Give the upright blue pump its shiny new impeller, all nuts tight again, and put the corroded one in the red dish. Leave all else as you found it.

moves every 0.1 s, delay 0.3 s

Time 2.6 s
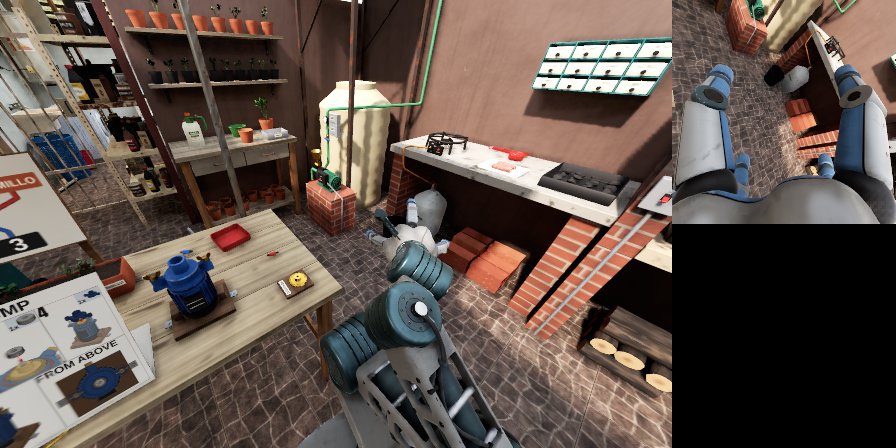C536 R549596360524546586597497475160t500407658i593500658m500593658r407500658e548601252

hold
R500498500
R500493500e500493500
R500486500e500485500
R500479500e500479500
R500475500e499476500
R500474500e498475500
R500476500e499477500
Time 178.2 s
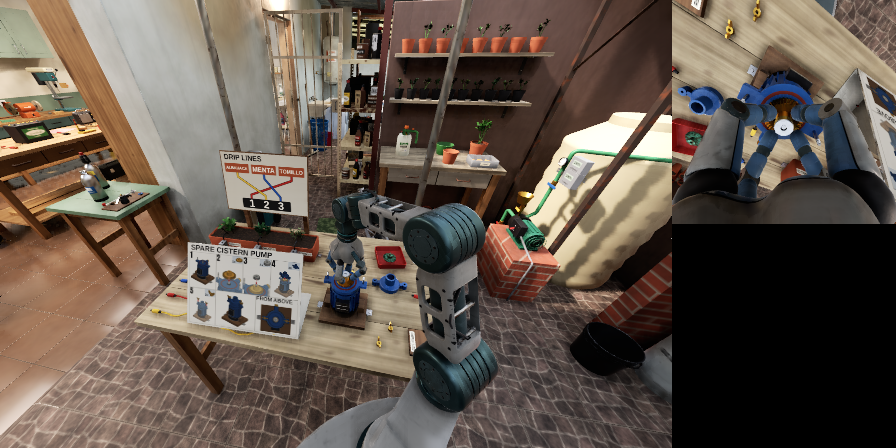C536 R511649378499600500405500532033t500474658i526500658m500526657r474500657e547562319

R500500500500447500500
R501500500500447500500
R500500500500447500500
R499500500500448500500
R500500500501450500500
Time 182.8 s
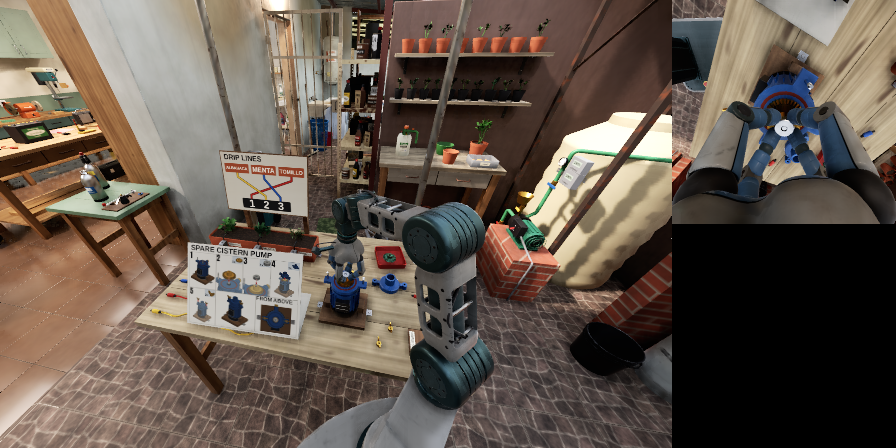C536 R511650378500600500549500587019t500481657i519500657m500519657r481500657e546561319

R500499501500508500500
R500500500500499500500
hold
hold
hold
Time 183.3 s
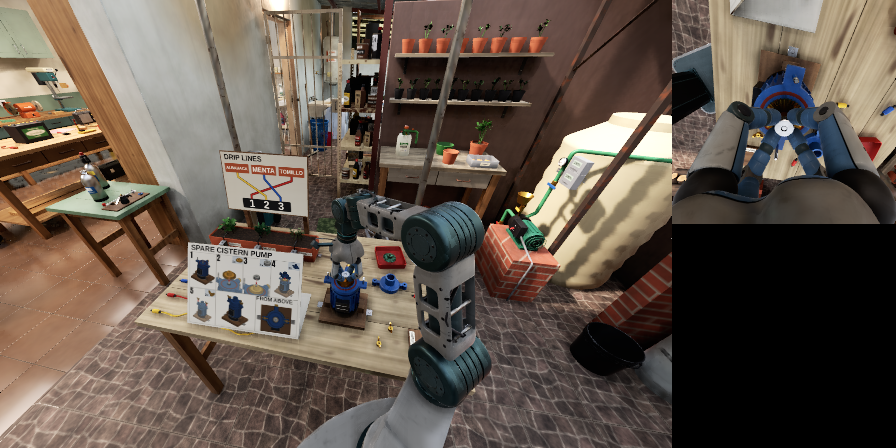C536 R512650378500600500570500571019t500481657i519500657m500519657r481500657e546561319

hold
Rt500513493i478500487m500479488r522500487
Rt500504498i492500497m500492497r508500497
Rt500499500i501500500m500501500r499500500
Rt500497500i503500500m500503500r497500500
Rt500495500i505500500m500505500r495500500
Rt500494500i507500500m500507500r493500500
Rm500505500
Ri503500500
Rr499500500
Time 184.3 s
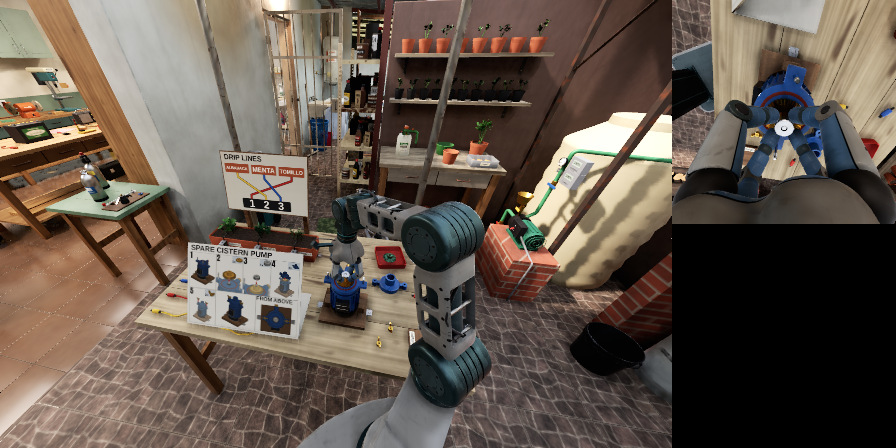C536 R511649378500600500567500574026t500478657i522500657m500523657r478500657e546561319

hold
hold
R500491500t500488500i512500500m500512500r488500500
R500481500
R502476501
R506478503500501500500
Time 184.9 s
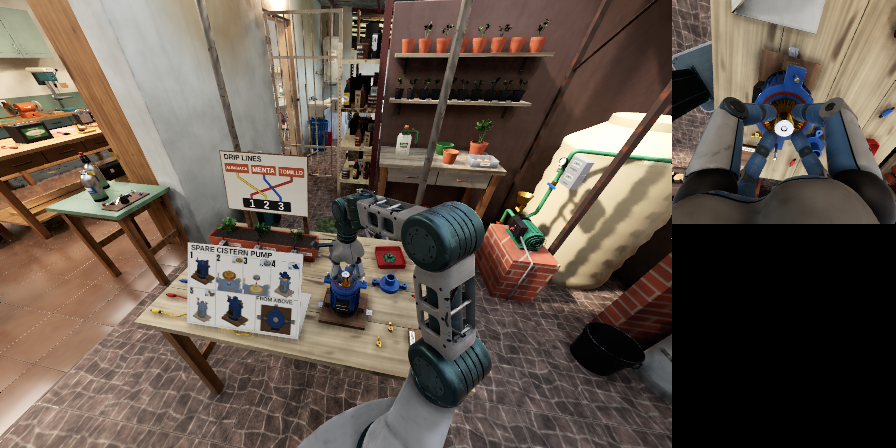C536 R512649378500600500567500574036t500473657i528500658m500528657r472500657e546561319

R513486508500503500500
R520495511500503500500
R527506516500504500500
R532515518500504500500
R535521520500504500500
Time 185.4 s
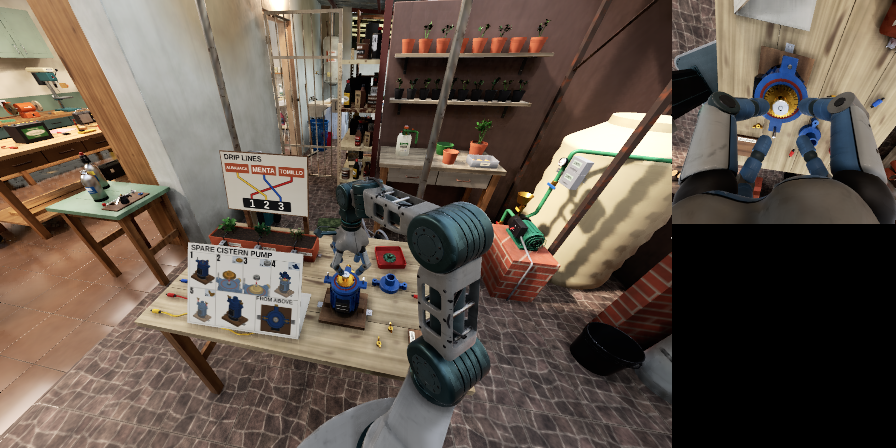C536 R515639380500600500569500572059t500461657i539500658m500539657r461500658e548560317

R536525520500505499500
R536528521500505500500
R535529521501505500500
R534530520501506500500
R533531518501506500500e513516519
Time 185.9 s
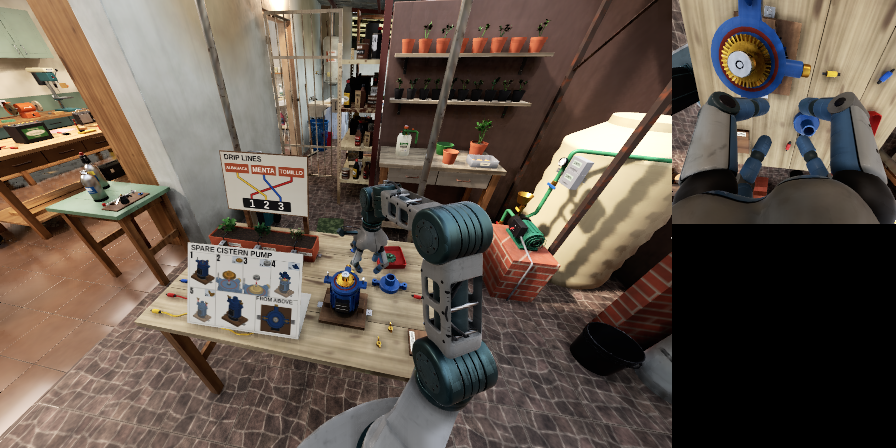C536 R533649390500600499575500567059t500461657i539500658m500539657r461500658e551562323

R532532518501505500500
R531531517501504500500
R526528516501504499500
R521525513
R515519508501501500500
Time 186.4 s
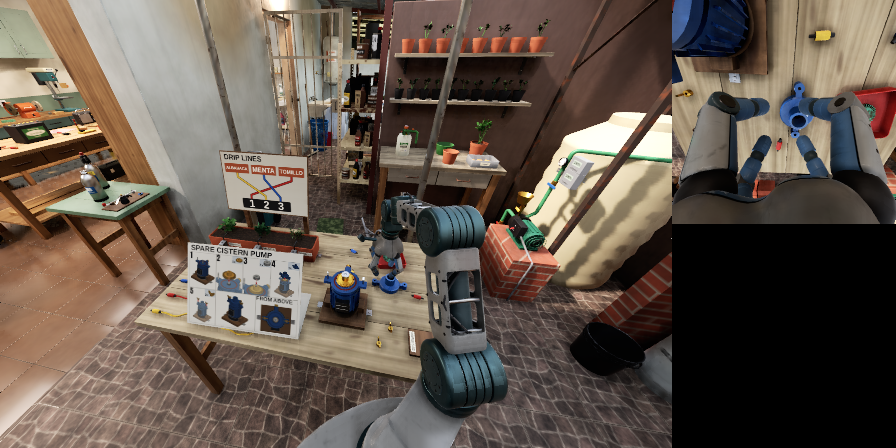C536 R551666401499600499581501559059t500461657i539500658m500539657r461500658e557570335

R510514505
R505508503
hold
hold
hold
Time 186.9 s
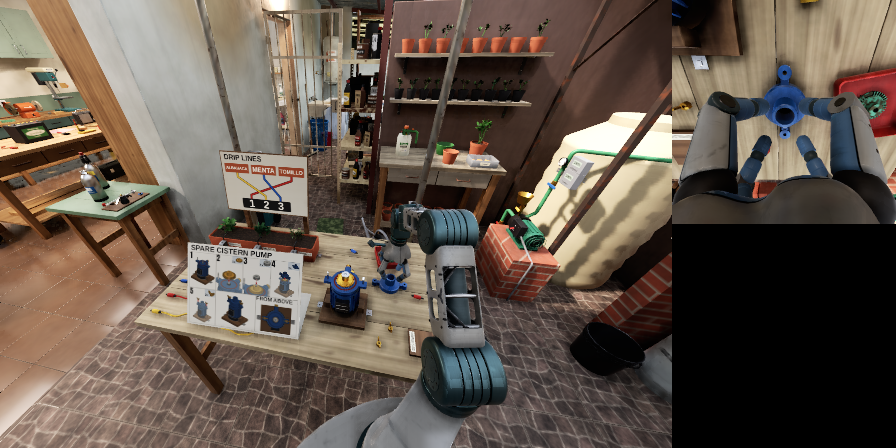C536 R560677406500600500583500556059t500461657i539500658m500539657r461500658e561577342

hold
R500507500
R500514499
R500518500
R500517500
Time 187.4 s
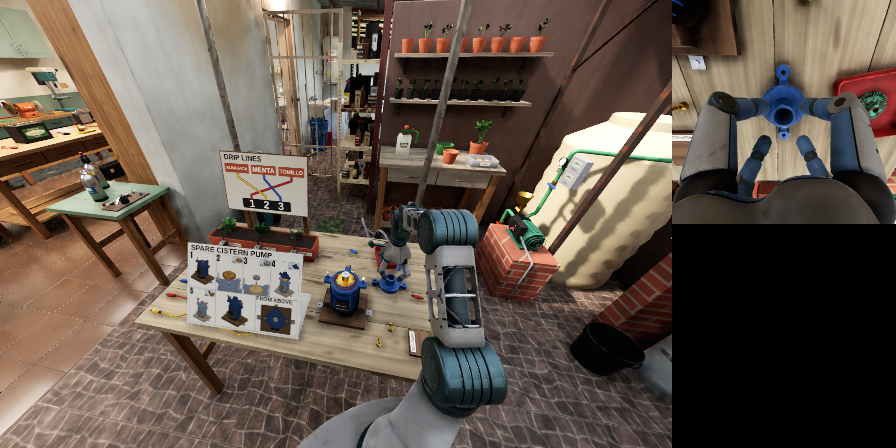C536 R560677406500600500583500556059t500461657i539500658m500539657r461500658e561577343

R500515500
R500511500
R500506500
R500502499
hold
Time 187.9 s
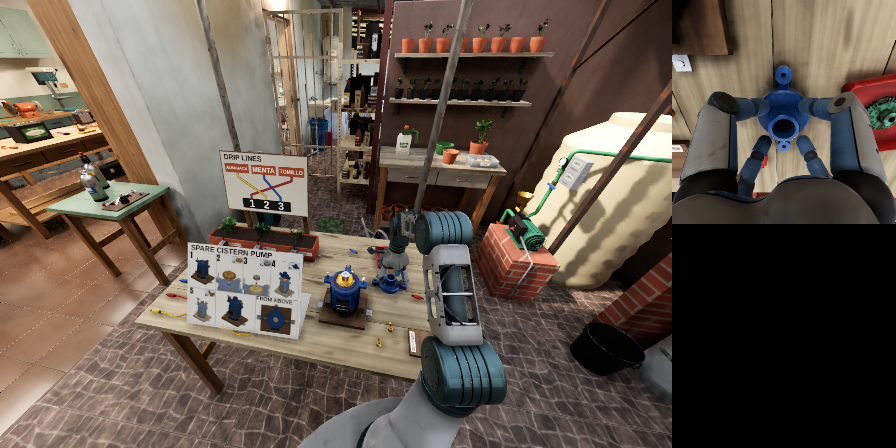C536 R560686406500600500583500556059t500461657i539500658m500539657r461500658e561580346

R500500500
Rt500504500i494500500m500496500r505500500
hold
Rm500496500r505500500
Rt500504500i494500500m500496500r505500500
Rt500504500i495500500m500496500r505500500
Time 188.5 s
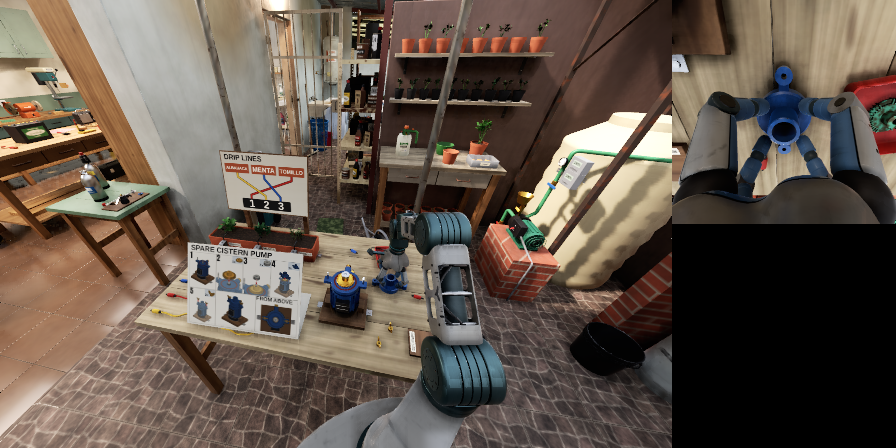C536 R560687406500600500583500556058t500462657i539500658m500539657r461500658e561581346

Ri494500500m500496500r505500500
Rt500504500i494500500m500496500r505500500
Rt500504501i494500500m500496501r505500500
Ri499500500m500496501r505500500
Rt500504500m500496500r500500499
